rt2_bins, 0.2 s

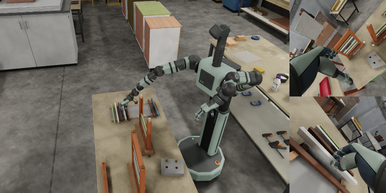R 625 -459 49, 9 -3 -100, 94 -33 10, 7, tips 13 28 104, 21 48 106, 6 48 106, -8 34 49. L 540 381 576, -1 0 -100, -95 33 1, 81, tips 13 10 103, 18 -89 104, 3 -89 105, -11 -90 102. Base. Camera 1321 995 1422, -43 -67 -61, -85 53 2

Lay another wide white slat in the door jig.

0 130 132 152 130 130 124 255 128 128 128 128 128 128 128 128 128 128 129 127 128 128 128 128 128 128 0 128 128 128 128 128 128 128 128 128 128 128 128 128 128 128
